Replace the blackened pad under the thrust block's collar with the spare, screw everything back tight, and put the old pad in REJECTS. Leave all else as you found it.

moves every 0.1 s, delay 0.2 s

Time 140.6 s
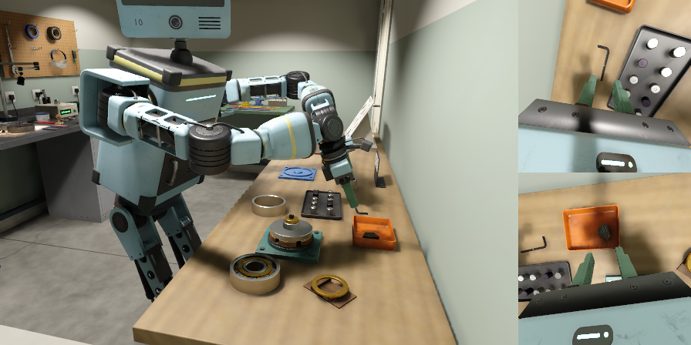C517 R562593471539592494489498401040e471546443 L572595536533592480407536510030e537522619

done
